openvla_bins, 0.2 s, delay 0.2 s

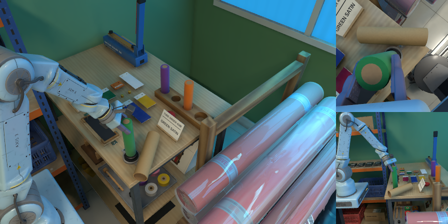R -146 66 987, 57 58 58, 3 69 -72, 41. Base. Camera 917, 0 -72 -69

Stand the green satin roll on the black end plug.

128 129 129 128 128 128 108 128 128 128
